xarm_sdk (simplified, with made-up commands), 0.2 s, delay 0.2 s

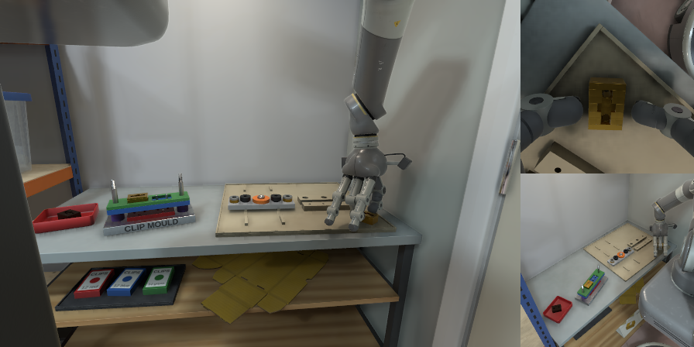R 449 -515 23, -14 -5 -99, -55 83 3, 42, tips 0 -34 158, 30 124 157, 0 32 160, -30 125 157. Camera -124 -149 292, 96 -14 -25, -15 -99 1
arm.set_servo_cartesian([448.7, -515.5, 23.5, 178.1, -8.2, -146.1])
arm.set_gripper_position(236)
arm.move_thumb(0.0, -33.8, 157.9)
arm.move_index(30.3, 124.3, 157.0)
arm.move_middle(0.0, 31.8, 159.7)
arm.move_ring(-30.3, 124.8, 156.7)

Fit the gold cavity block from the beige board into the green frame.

arm.set_servo_cartesian([448.3, -515.1, 21.4, 178.2, -8.2, -146.1])
arm.set_gripper_position(237)
arm.move_index(30.3, 124.2, 157.3)
arm.move_middle(0.0, 31.9, 159.6)
arm.move_ring(-30.3, 125.5, 155.9)
